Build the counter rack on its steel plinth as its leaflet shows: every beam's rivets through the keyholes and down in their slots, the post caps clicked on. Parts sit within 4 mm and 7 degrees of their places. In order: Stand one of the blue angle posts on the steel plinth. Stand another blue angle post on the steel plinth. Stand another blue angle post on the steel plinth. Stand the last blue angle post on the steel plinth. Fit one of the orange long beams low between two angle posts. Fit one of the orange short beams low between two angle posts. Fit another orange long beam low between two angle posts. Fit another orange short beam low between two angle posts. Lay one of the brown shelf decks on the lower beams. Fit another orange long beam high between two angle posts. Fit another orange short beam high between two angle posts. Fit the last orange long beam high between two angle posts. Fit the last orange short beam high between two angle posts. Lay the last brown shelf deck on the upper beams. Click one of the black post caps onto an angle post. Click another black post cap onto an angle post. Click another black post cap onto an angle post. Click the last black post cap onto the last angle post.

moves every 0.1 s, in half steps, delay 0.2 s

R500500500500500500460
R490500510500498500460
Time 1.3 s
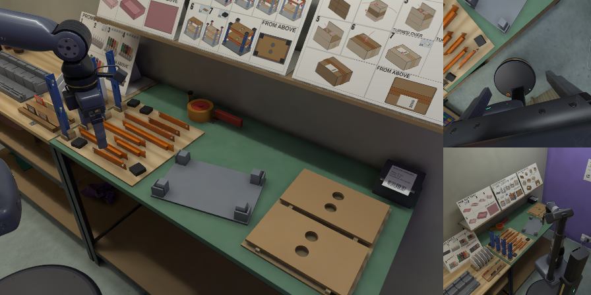C538 R427634426500600500553500415110e349544416

R475502525500496500460
R454502546500494500460
R440504564500492500460
R431506574500490500460
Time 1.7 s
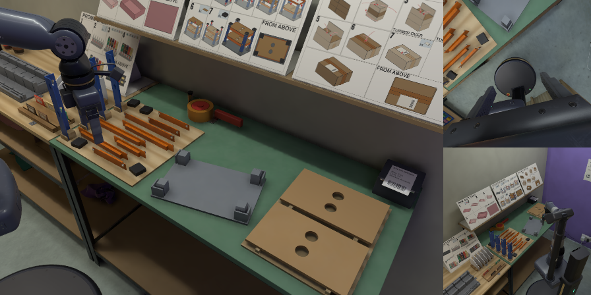C538 R422634432500600500555500417081e345544416

R427506578500490500460
R427506576502490500460
R427506576502490500466
R425504577502490502500
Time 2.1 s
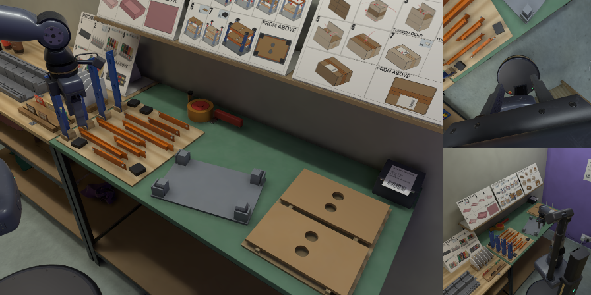C538 R407636448501600499561499421045e337543414

R425506577502490502500
R427506576502490502500
R427506576500490502500
R427506578500490502500
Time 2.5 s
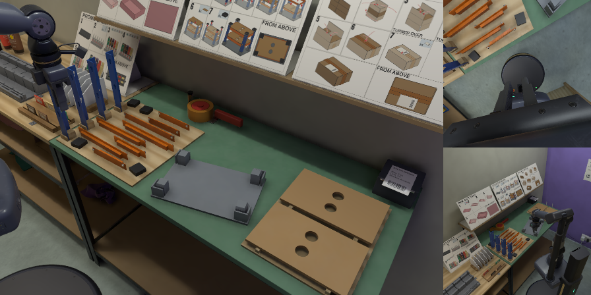C538 R391637465500600499567499426020e335544412

R429504578502490500500
R427506578502490500500
R427506578502490502500
R429504578502490502500
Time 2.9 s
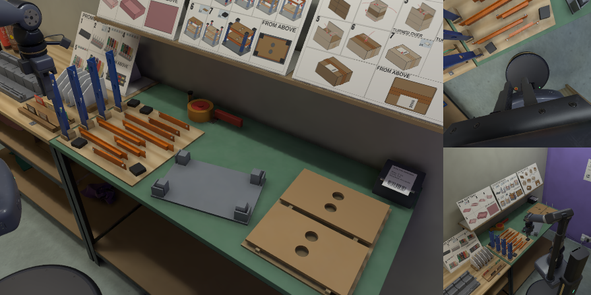C538 R375638482501600499573499431020e337544416

R427506578502490502500
R431506574500490502500
R438504568500490502500
R450504554
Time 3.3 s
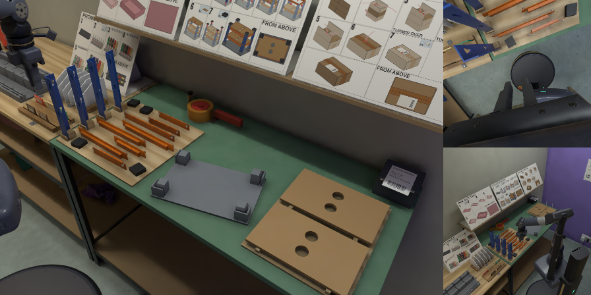C538 R360640499501600499578499437020e339544426

R465502537502496500500
R481500519
hold
hold
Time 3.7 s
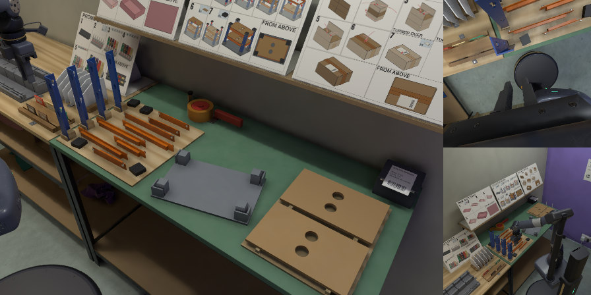C538 R351640508501600499580499440020e339545432

hold
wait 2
R502498496
hold
hold
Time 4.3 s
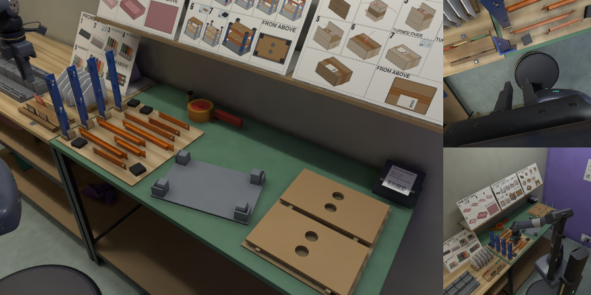C538 R351640508501600499580499440020e339545432

hold
B504503500
B515510500
B528518500
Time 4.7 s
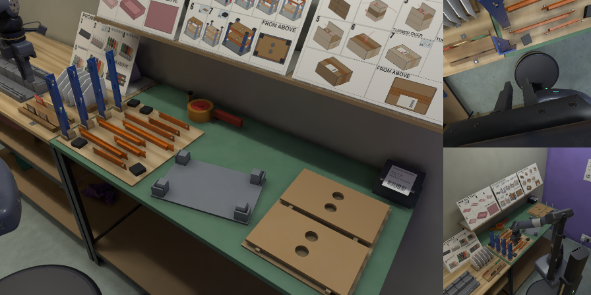C538 R351640508501600500580499440020e339545433

B535522499
B533521499
B525516500
B511508500
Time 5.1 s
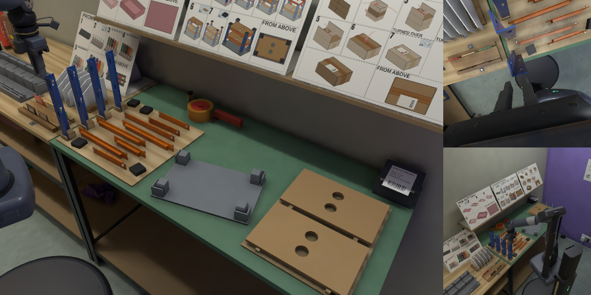C538 R359640523500600499580499440020e346545447

hold
hold
hold
hold
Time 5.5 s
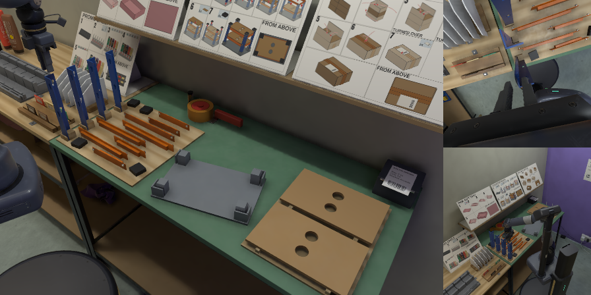C538 R360640525501600500580499440020e347545450

hold
hold
R502520498
R504542500
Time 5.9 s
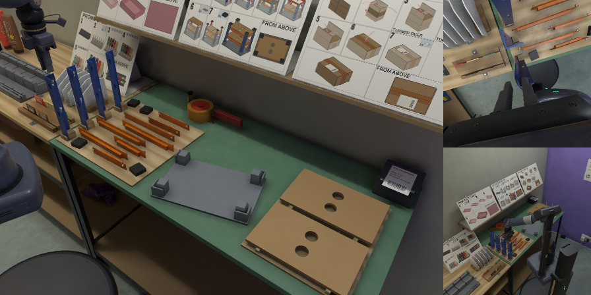C538 R360640526501600499580499440020e347545450

R504556500
R502558500
R500548498
R500534498
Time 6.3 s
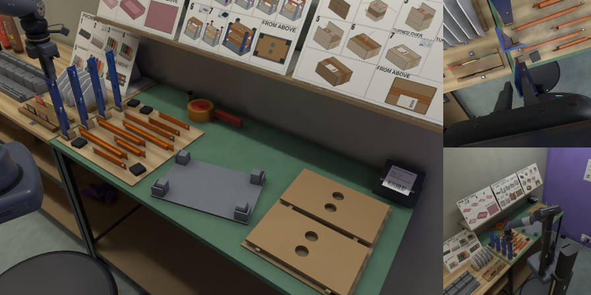C538 R360651526500600499580499440020e348547456

R500518498
hold
hold
R502498498500500500480
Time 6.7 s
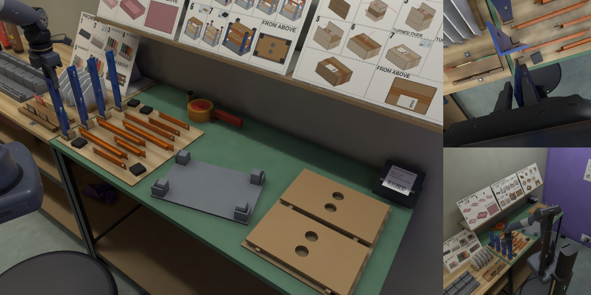C538 R360656526501600499580499440020e349548459

hold
hold
hold
hold
hold
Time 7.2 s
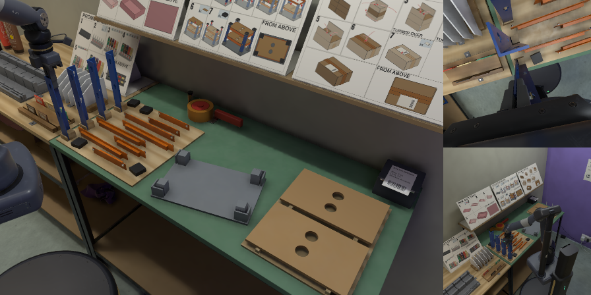C538 R360656526500600499580499440003e349548459

R500476496
R500452496
R500430496
R500422498
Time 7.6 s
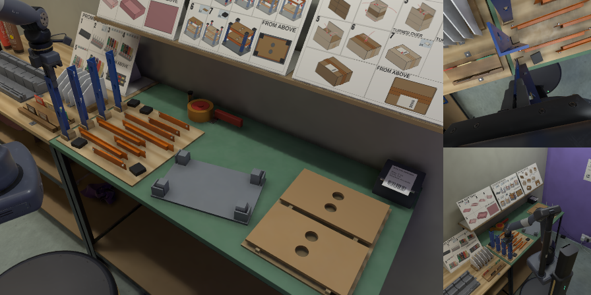C538 R360653526500600499580499440003e348547456

R500436498
R504458496
R516474487500496502500
R533484473500494502500
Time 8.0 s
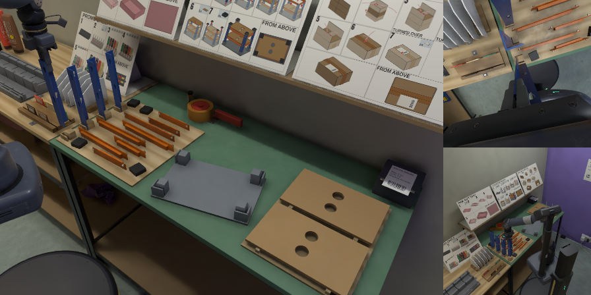C538 R360639526501600499580499440003e347545450

R556490456500494500500
R574492443500490498500
R582494437500488500500
R582498435500490500500
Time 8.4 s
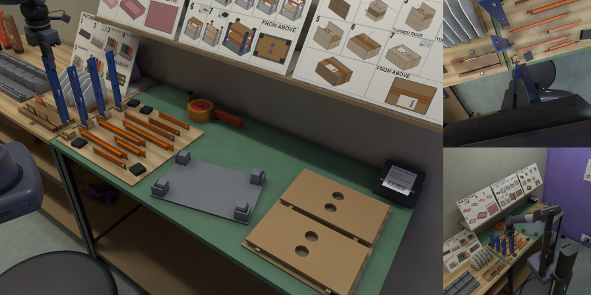C538 R369636519500600499582500443003e348544443

R582500435500490498500
R584498433500488498500
R584498435498488498500
R584500437498490498500
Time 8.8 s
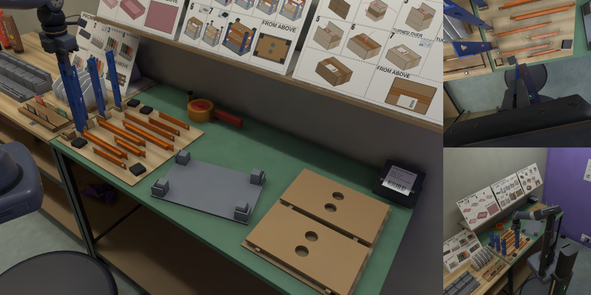C538 R387635505500600500587500451003e348544437

R584500437500490500500
R584502435500490500500
R584504435500492498500
R584504437498494498500
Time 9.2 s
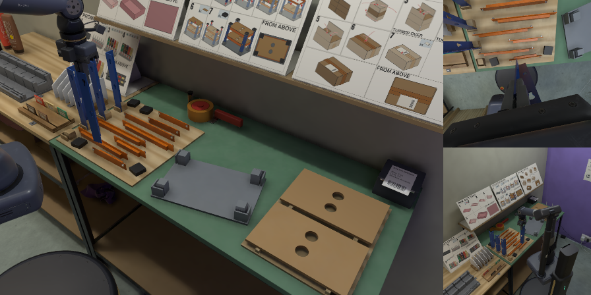C538 R405636491499600500591501458003e350544437

R584506435498494498500
R586508435
R584508437500496500500
R584510437
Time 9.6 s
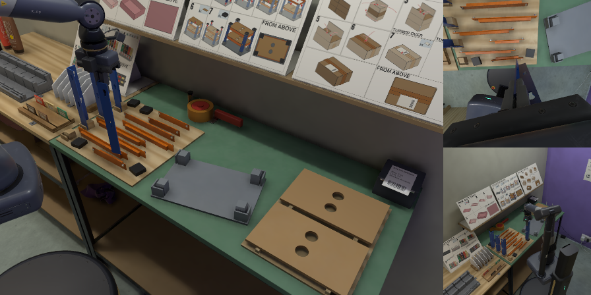C538 R423637477500600500593500462003e357545439

R586512435
R582512437
R576510441
R568510448
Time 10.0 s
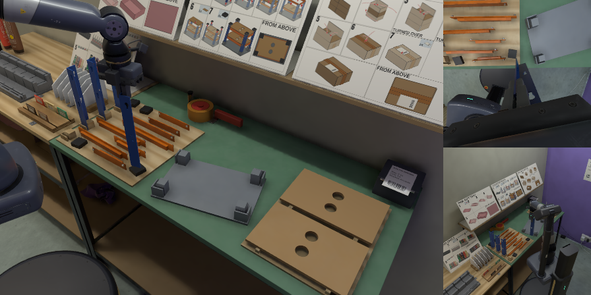C538 R442639463499600500593501464003e370547440

R551508460
R533504473
R516502489
R504500496
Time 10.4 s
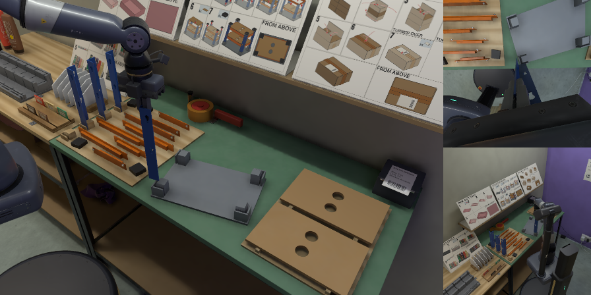C538 R454641453499600500593501464003e378550439

hold
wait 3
R498498500
R496498502
hold
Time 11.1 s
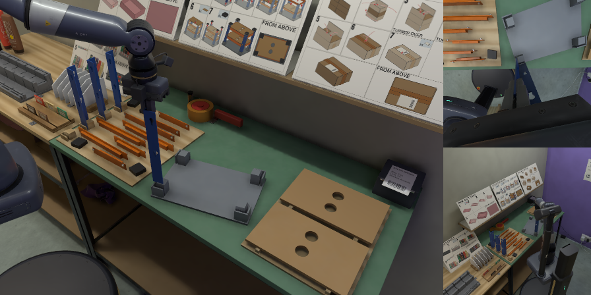C538 R456642453500600500593500464003e379550438

hold
hold
R500512500
R500526500500500498500
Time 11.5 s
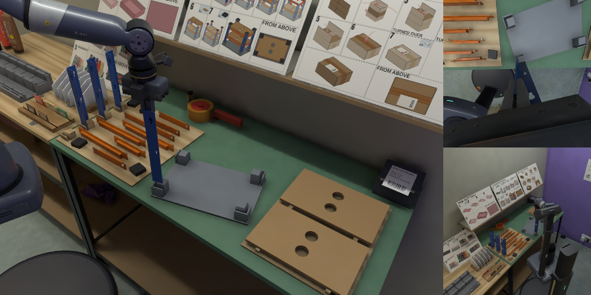C538 R455642453499600500593500464003e379550439

R500532500
R498530498
R498534498
R500536498
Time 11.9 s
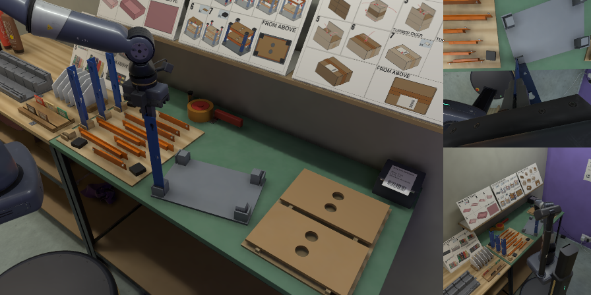C538 R455648453500600500593500464003e381551439

R500534500
R500528500
R500516500
hold
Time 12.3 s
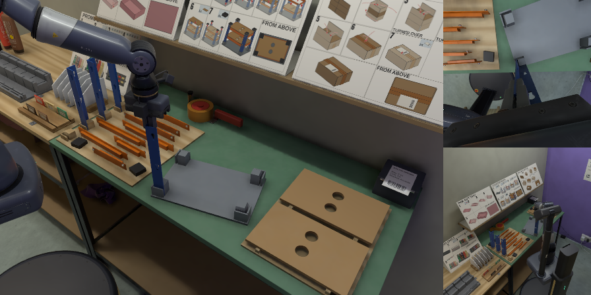C538 R455656453500600500593500464003e384553440

hold
R498504498500500500517
hold
hold
hold
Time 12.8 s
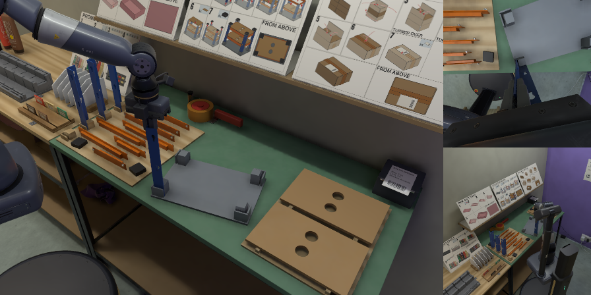C538 R455656453500600500593500464013e385553440

hold
R500500500
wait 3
R498474498
R498448498
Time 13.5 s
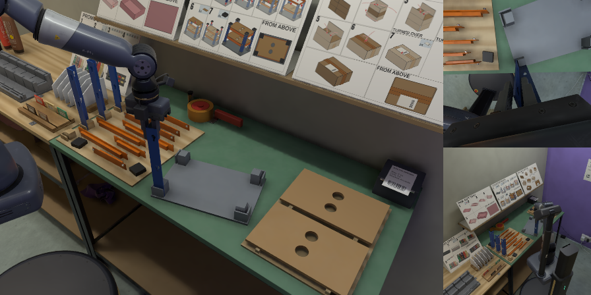C538 R455657453500600500593500464020e385553440

R498422500
R498412500
R498420500
R498440500500498500500
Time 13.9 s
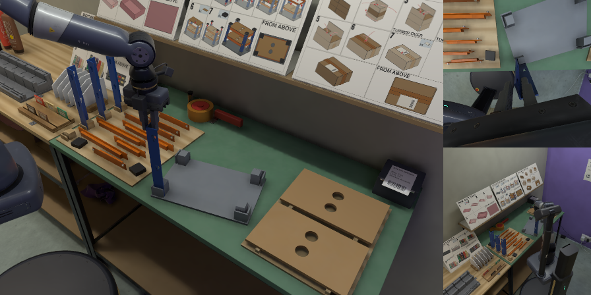C538 R455644453500600500593500464020e378550439

R492468510500496500500
R483486523500492500500
R466498547500482500500
R450504568500474500500
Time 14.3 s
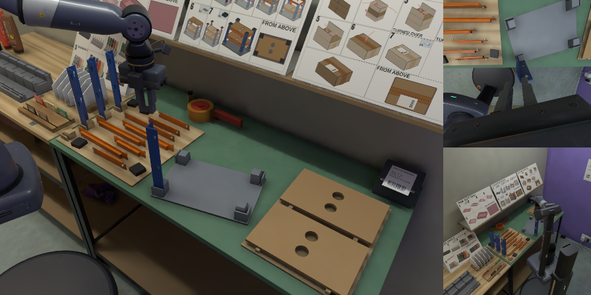C538 R454633455500600500594500466020e374549439

R441506582500470500500
R437504588500466500500
R437506588502466500500
R439506586502468500500
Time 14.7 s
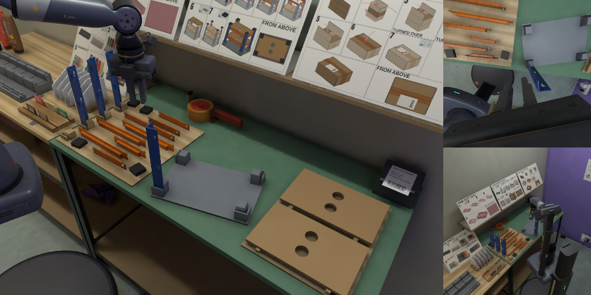C538 R444634470500600499599499485020e368547442

R439506586500468502500
R437506588500466502500
R437506588502466500500
R439506586502468500500
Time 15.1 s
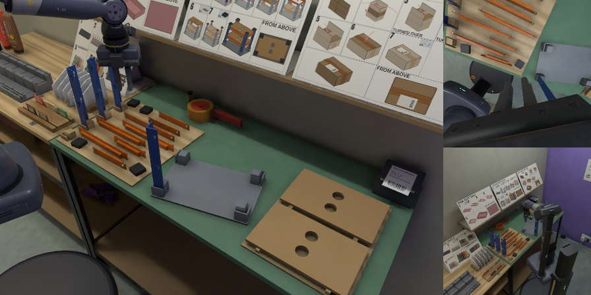C538 R430635490500600499599500511020e364547446

R439506586502468502500
R439506586500468502500
R439506586500468500500
R439506588502468500500
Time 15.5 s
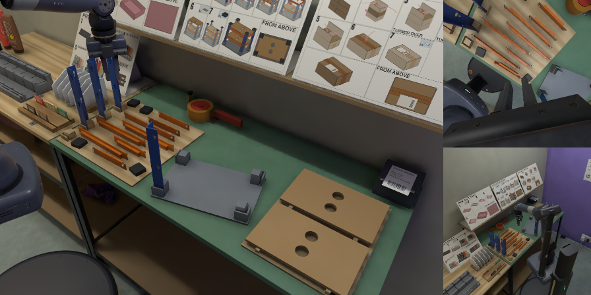C538 R417637509500600500594500535020e362548452

R439506586502468500500
R437506586502466500500
R439504584502468502500
R441504586500468502500
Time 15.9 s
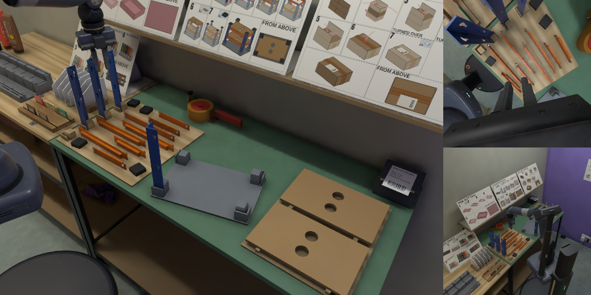C538 R403638528501600500582500557020e361550462

R443506580500470500500
R450506570502472500500
R464502551502480500500
R477500531502488502500
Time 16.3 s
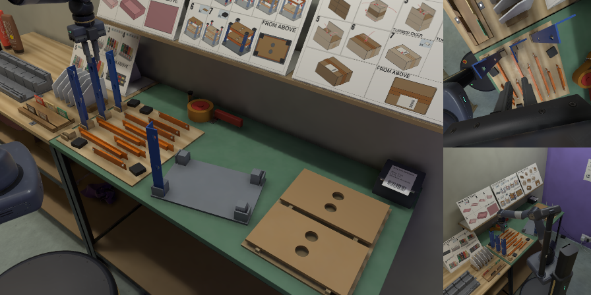C538 R390640547501600499567500575020e360555473

R488500514502494502500
hold
R500498498
hold
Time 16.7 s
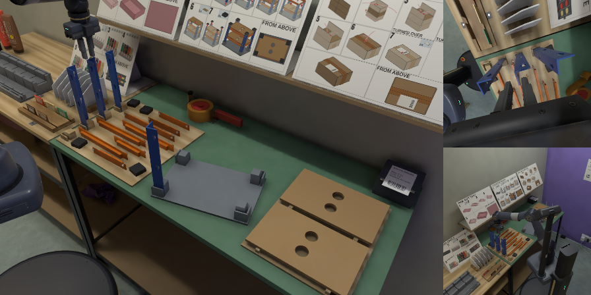C538 R386640553500600500560500580020e360557477

hold
hold
R500498496
R502498494
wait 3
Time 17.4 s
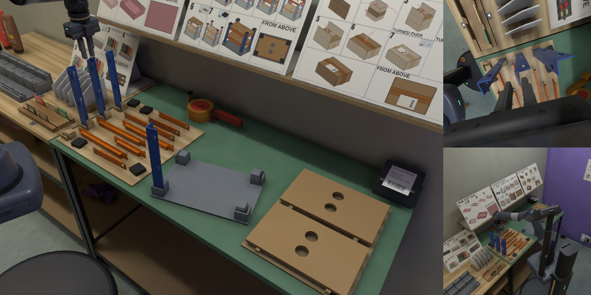C538 R386640553500600500560500580020e360556476

R500520498
R500542500500500498500
R502556500
R502558498
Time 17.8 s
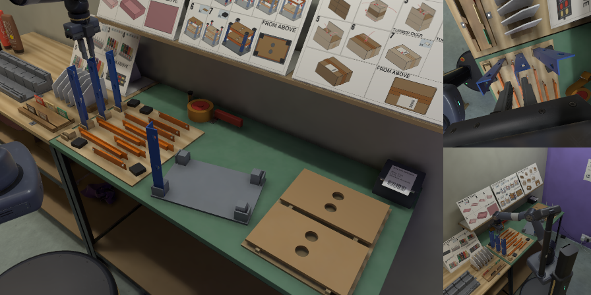C538 R386643553500600500560500580020e360557478

R502548498
R500534498
R500516498
hold
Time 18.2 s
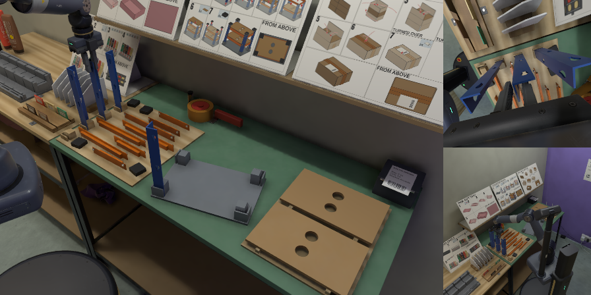C538 R387655553501600500560500580020e361560481

R500498498
R500498498500500500480
hold
hold
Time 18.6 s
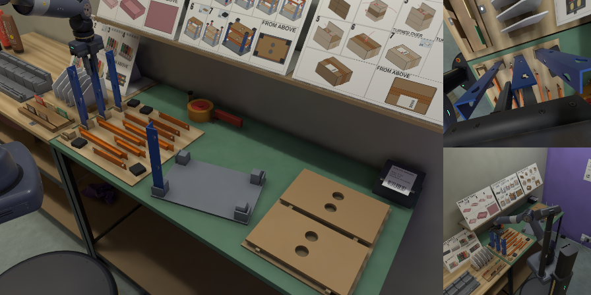C538 R387656553501600500560500580016e361560481

hold
hold
hold
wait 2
R500474498
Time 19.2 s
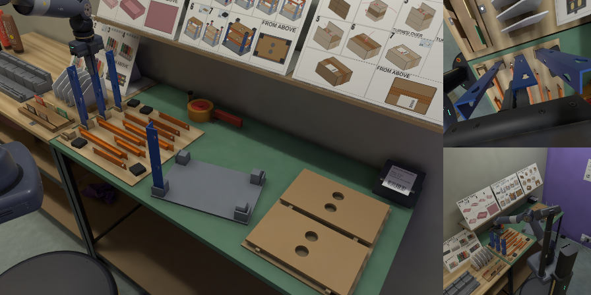C538 R387656553501600500560500580003e361560481

R498446496
R498426496
R500422496
R500438498500504500500
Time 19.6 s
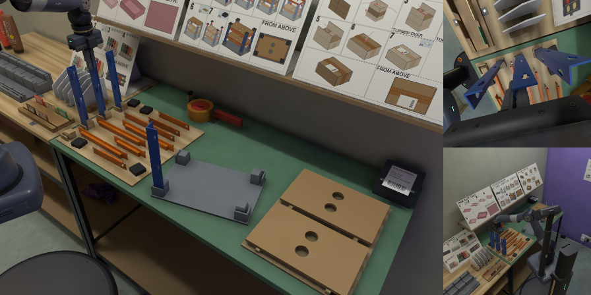C538 R386647553501600500560500580003e360558478

R504458494500508500500
R521474481500514500500
R543484463500522500500
R564492446500528500500
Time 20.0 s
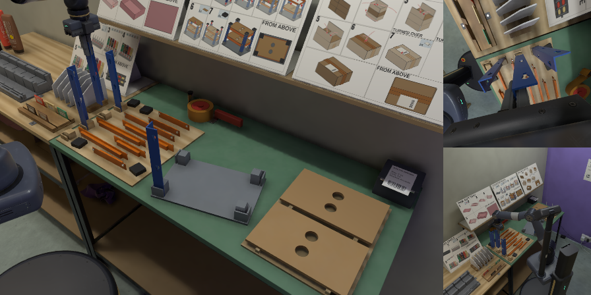C538 R388637552501600500565500576003e360556475

R578494437500534500500
R586494431500538500500
R587496429500538500500
R587498427500538498500
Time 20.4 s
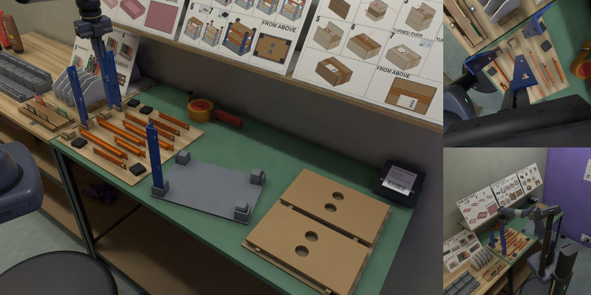C538 R404636539500600500582500558003e364553468

R587498429500538498500
R587498429500538500500
R587498429500536500500
R587498429500536498500
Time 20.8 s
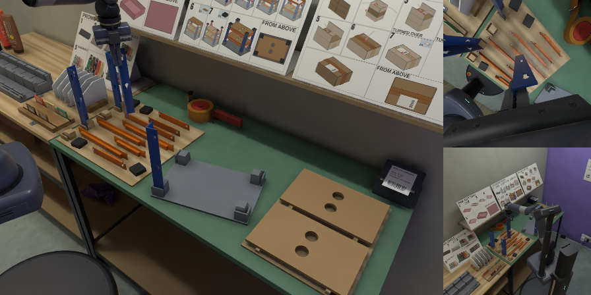C538 R423636524500600500595500532003e370553462

R587500429500538498500
R587504429500538500500
R585508429500538500500
R584508431500536498500
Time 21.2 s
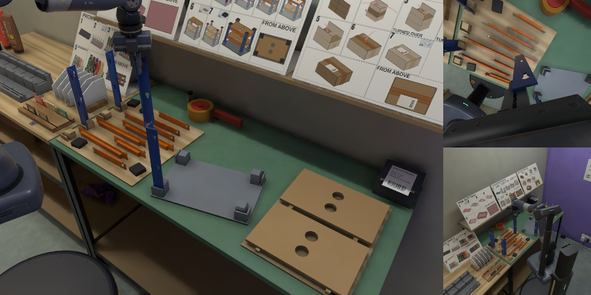C538 R443636508500600500600500504003e378554458

R584512431498536498500
R578516435500534500500
R568516442500532500500
R550512458500524498500
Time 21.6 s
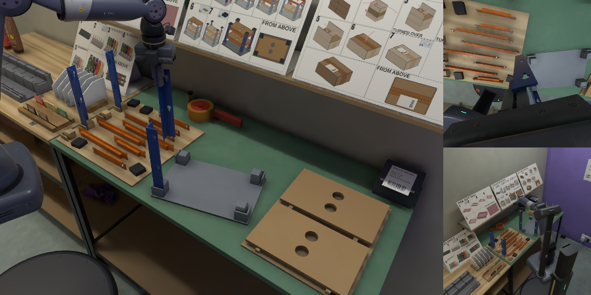C538 R461639494500600499597500476003e389558456

R533510473500516498500
R514504486
R502500494
hold
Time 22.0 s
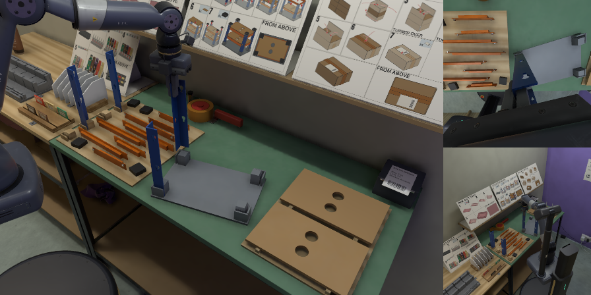C538 R469642487500600499593499464003e394561454

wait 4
R496498500
hold
hold
hold
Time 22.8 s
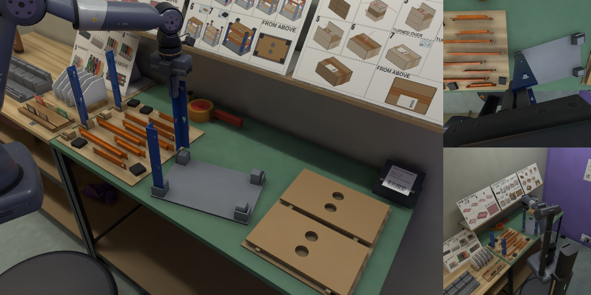C538 R469642487501600499593499464003e394561454

R500510500
R502524500500500502500
R500530500
R500528498
